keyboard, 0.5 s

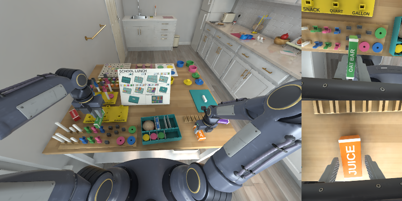R 335 649 293, 0 100 -1, 99 0 13, 54. L -269 433 280, 0 100 -1, 100 0 2, 17. Base. Head -2 49. Camera 693, 0 75 66, 100 0 0

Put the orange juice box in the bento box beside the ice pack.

R> x6 L> x3
